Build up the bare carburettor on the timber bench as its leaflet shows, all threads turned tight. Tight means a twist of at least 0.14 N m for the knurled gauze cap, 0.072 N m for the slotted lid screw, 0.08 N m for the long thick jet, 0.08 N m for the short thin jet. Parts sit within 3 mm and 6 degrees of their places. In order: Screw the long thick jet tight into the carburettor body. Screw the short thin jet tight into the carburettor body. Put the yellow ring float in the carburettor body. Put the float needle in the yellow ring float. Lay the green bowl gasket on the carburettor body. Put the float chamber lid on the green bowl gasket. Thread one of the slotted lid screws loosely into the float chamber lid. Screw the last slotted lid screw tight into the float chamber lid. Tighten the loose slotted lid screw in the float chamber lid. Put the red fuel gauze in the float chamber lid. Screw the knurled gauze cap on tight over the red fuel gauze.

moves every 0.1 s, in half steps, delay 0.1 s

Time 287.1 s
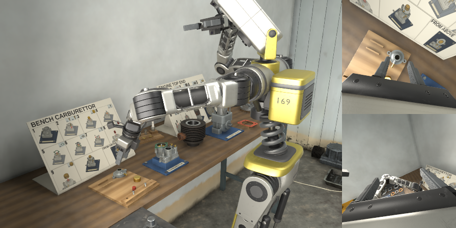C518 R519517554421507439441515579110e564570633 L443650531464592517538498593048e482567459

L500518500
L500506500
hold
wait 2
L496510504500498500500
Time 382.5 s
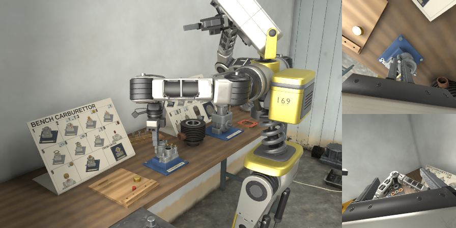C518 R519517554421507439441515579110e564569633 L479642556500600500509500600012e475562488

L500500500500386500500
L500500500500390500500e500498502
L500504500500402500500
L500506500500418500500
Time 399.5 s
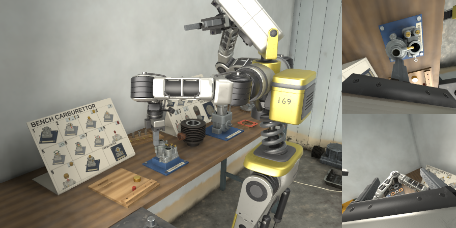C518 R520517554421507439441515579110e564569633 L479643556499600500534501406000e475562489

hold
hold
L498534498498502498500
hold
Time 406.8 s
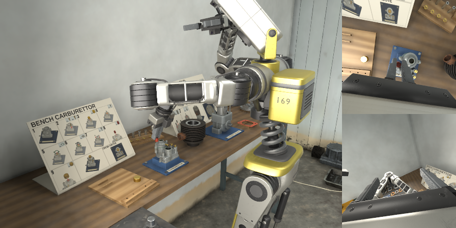C518 R519517554421507439441515579110e564569633 L479632555473593525568500573014e477562474

L512518527502508500500
L503512510
hold
hold
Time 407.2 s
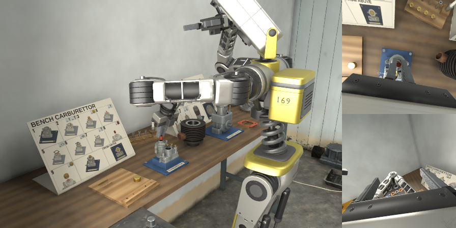C518 R519517554421507439441515579110e564569633 L483635563474592528573500568014e475564482

hold
hold
hold
L500510498
L500520498
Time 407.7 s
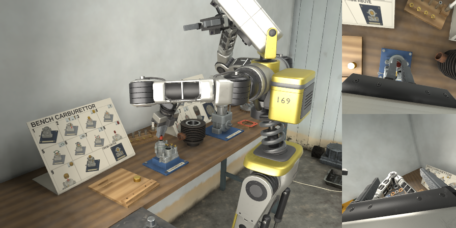C518 R519517554421507439441515579110e564569633 L483635564474592528573500568014e475564482

L498520498
L498512500
L500506500
hold
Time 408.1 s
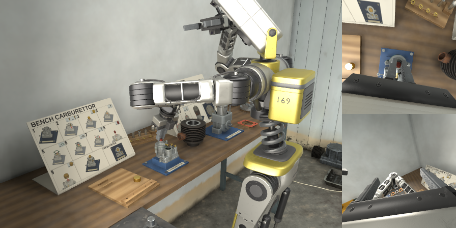C518 R519517554421507439441515579110e564569633 L483639563474592528573500568014e475566482

hold
hold
L500500500500502500508
hold
hold
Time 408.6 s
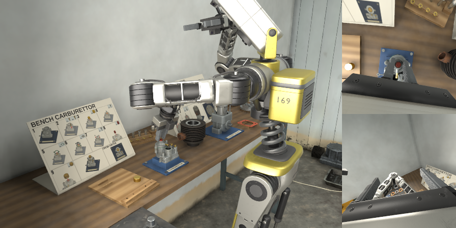C518 R519517554421507439441515579110e564569633 L483639563475592528574500567022e475566482

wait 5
L500488500500500500520
L498478494
L488480473496496496500
L471488446493494493500
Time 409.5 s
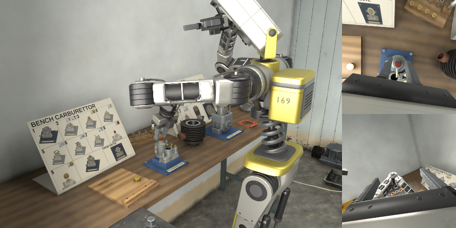C518 R520517554421507439441515579110e564569633 L482636562475593528574500568042e476564479

Re500500500 L457496421491494489500e518486426
L450500404487492485500
L445502396485490483500
L445506396485490483500
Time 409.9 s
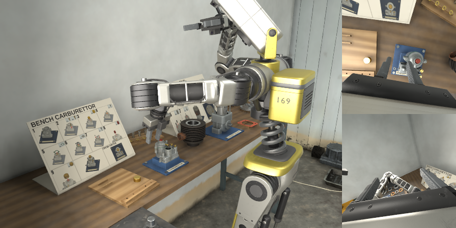C518 R519517554421507439441515579110e564569633 L473635544482597519569499572042e481562462

L450522402485490483500
L454542409485490483500
L468568432485490485500
L483582459485490487500e488514521
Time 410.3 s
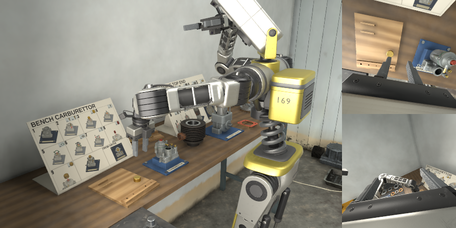C518 R520517554421507439441515579110e564569633 L463640525493599509564498577042e485564454

L493568483489494491500e484512529
L498542496494496497500e488506523
L502520500e495502510
Le498502504
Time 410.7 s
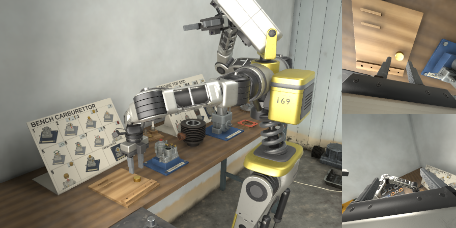C518 R519517554421507439441515579110e564569633 L461654519500600500560500580042e483567458

hold
hold
hold
L500512500
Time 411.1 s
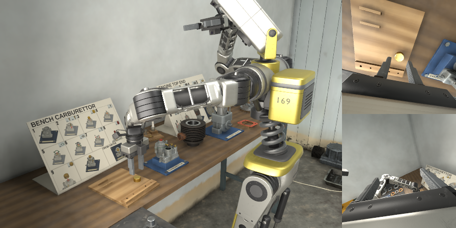C518 R519517554421507439441515579110e564569633 L461655519500600500560500580042e482567459

L500524500
L500530500
L500530502
L500524502
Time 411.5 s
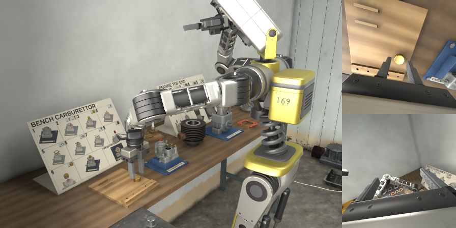C518 R519517554421507439441515579110e564569633 L461661520500600500560500580042e481569461

L500514500
L500506498
hold
hold
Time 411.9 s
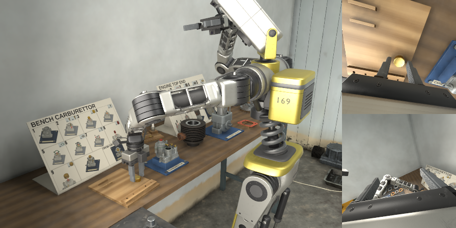C518 R519517554421507439441515579110e564569633 L461663520500600500560500580042e481570462

hold
L500500500500500500460
L500500500500500500460
L500500500500500500468
hold
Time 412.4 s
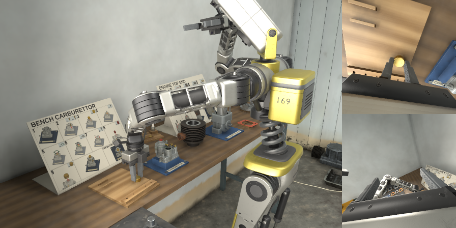C518 R519517554421507439441515579110e564569633 L461663519500600500560500580029e481570462

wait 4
L500488502
L500474502500498500500
L498452500500486500500
L500434500500468500500
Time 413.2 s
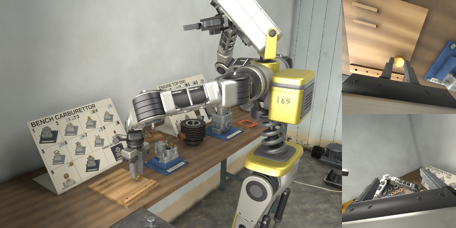C518 R519517554421507439441515579110e564569633 L461659520500600500558500581029e482569461

L505416508500450498500
L512404519500438498500
L524412544500426500500e493472517
L536432567500418500500e481472542
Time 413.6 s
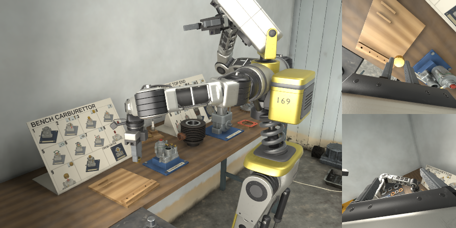C518 R519517554421507439441515579110e564569633 L464638525500600501513499599029e483563458

L547462584498418498500
L552484594500422498500
L554498596500426500500
L552500596500428500500
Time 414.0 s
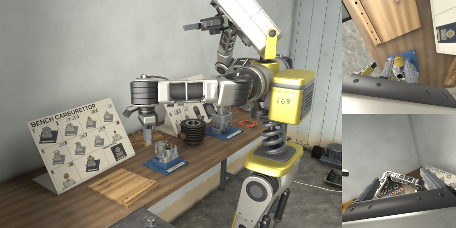C518 R519517554421507439441515579110e564569633 L473632542500600500462500593029e478560470

L550500590500434500500
L545502579502442500500e495494581
L528510552502460500500e499496556
L514516525502480500500e500504528
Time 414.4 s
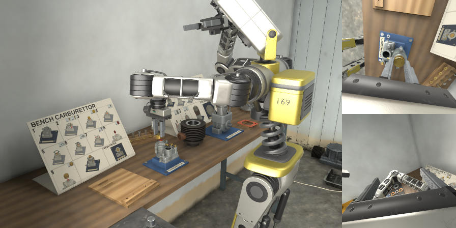C518 R519518554421507439441515579110e564569633 L483633560500600500425500566029e475559489

L505512508502492500500e499508508
hold
hold
hold
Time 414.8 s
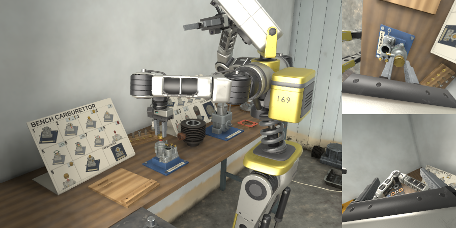C518 R520517554421507439441515579110e565569633 L484635562500600500421500561029e475560493

L500500500
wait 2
L500502500
L500506500
L500510500
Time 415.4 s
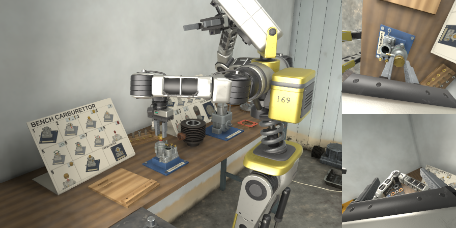C518 R519517554421507439441515579110e565569633 L484635562500600500421500562029e475560493

L500510500
L500510500
L500510500
L500508500
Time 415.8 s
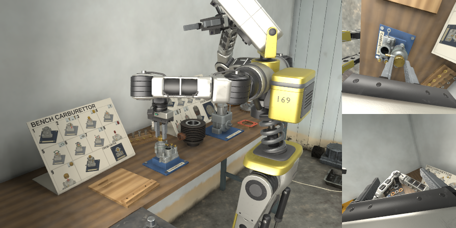C518 R519517554421507439441515579110e565569633 L484637562500600500421500562029e475562493

hold
hold
L498500500500548500500
L498500500500594500500
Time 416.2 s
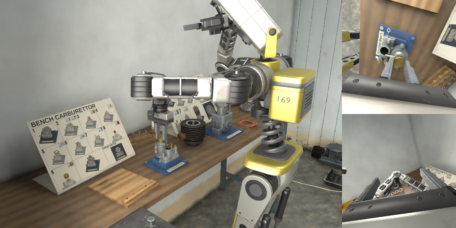C518 R520517554421507439441515579110e565569633 L484638562500600500424500565029e475562494

L498500500500610500500
L498500500500612500500
L498500500500612500500e500494502
L498500502500612502500
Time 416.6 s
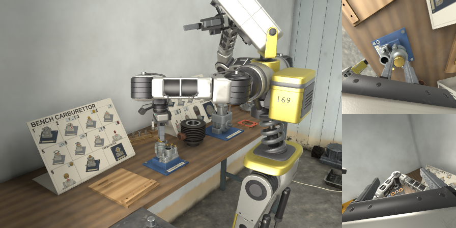C518 R520517554421507439441515579110e565569633 L484638562501600500497500600029e475562494

L498502502500612502500
L498502502500612500500
L498500502500612500500
L498500502502612500500
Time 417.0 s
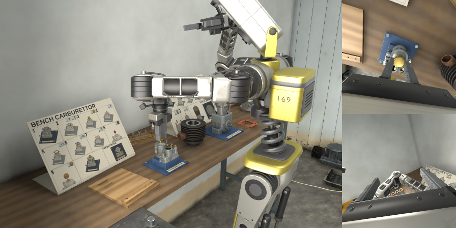C518 R520517554421507439441515579110e565569634 L484638562500600499573500568029e475562494

L498500504502612500500e502496502
L498500504502612500500
L500500504502612500500
L500500504502612500500
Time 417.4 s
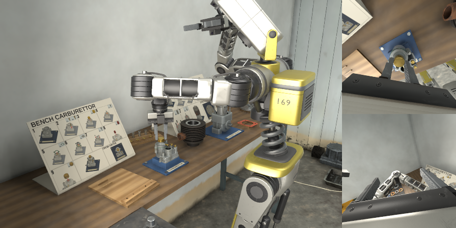C518 R520518554421507439441515579110e564570633 L484638562500600499600500501029e475562494

L500500504500614500500e500494506
L500500504500614500500
L502500504502612498500
L502500504502612498500
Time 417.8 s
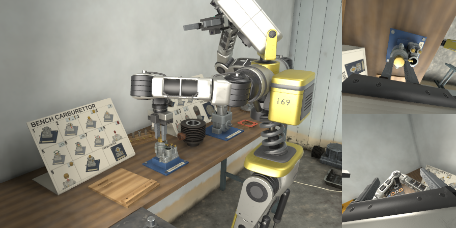C518 R520517554421507439441515579110e564569633 L484638562499600499558500419029e475562494

L502500502500612498500e500498502
L502500502500612500500
L502500502500612500500
L502500502500612498500
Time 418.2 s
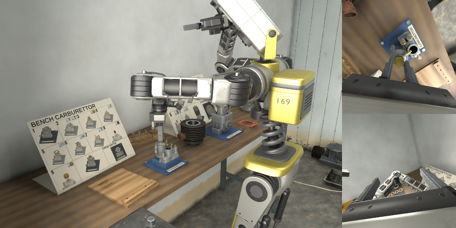C518 R519517554421507439441515579110e564569633 L484638562500600500488500401029e475562494

L502500500500612498500e500496502
L502500500500614500500
L502500500500614500500
L502500500500604500500
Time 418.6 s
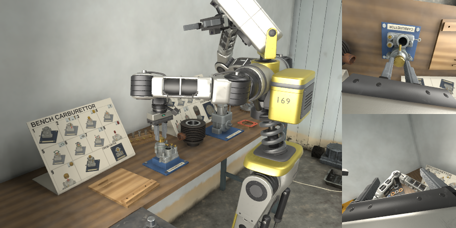C518 R519517554421507439441515579110e564569633 L484638562500600500417500444029e475561494

L502500500500564500500
L500500498500522500500
L500500498500504500500
hold
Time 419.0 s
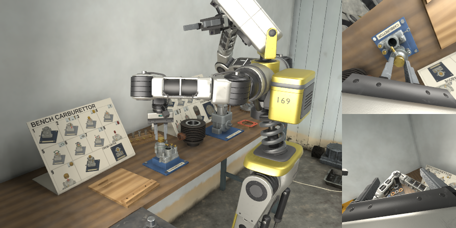C518 R519517554421507439441515579110e564569633 L484638562500600500400500490029e475562494

L500500498498492500510
L500502498498452500507
L500502500500408500500e500498500
L500500502500388500500
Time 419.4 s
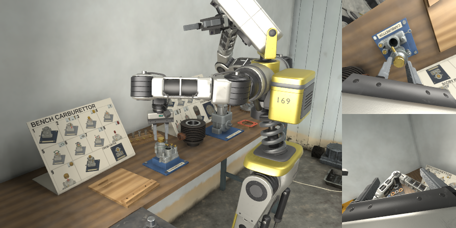C518 R519517554421507439441515579110e564569633 L484639562500600499406500466036e475562494

L500498502500384500500
L500500500500384500500e500498498
L500500500500386500500
L500500500500386502500
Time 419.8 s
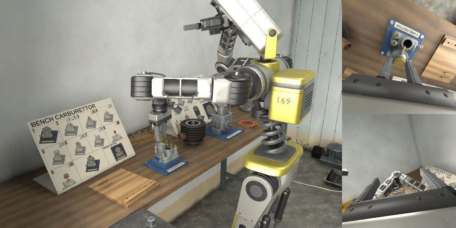C518 R519517554421507439441515579110e564569633 L484638562500600500456500410036e475562494

L500502500500384502500
L500500500500384500500e500498498
L500500500500386500500
L500500500500386500500
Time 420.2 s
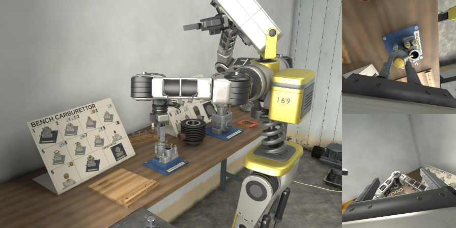C518 R519517554421507439441515579110e564569633 L484638562500600500550500413036e475562494

L500502500500384500500e500500498
L500500500500384500500
L500500500500386502500
L500500500500384502500e500500498
